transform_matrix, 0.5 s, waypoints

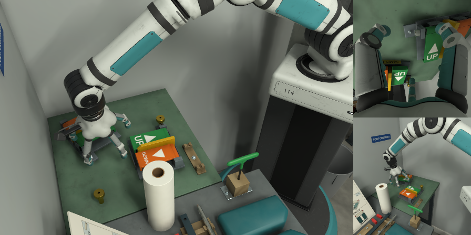R 510 -463 79, -22 -18 -96, -94 -21 25, 146, tips 0 -78 147, 78 -25 147, 48 67 147, -48 67 147, -79 -26 147. Base. Camera 918 59 754, -61 -40 -69, -54 84 0
matrix: 0.244 -0.945 -0.217 0.510 -0.961 -0.207 -0.183 -0.463 0.128 0.254 -0.959 0.079; gripper: 0.146; thumb: 0.000 -0.078 0.147; index: 0.078 -0.025 0.147; middle: 0.048 0.067 0.147; ring: -0.048 0.067 0.147; little: -0.079 -0.026 0.147
base: 0.000 0.000 0.000

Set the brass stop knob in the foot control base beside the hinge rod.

matrix: 0.756 -0.641 -0.129 0.564 -0.654 -0.749 -0.109 -0.423 -0.027 0.167 -0.986 0.089; gripper: 0.115; thumb: 0.000 -0.068 0.147; index: 0.060 -0.019 0.147; middle: 0.037 0.050 0.146; ring: -0.037 0.051 0.147; little: -0.060 -0.020 0.146
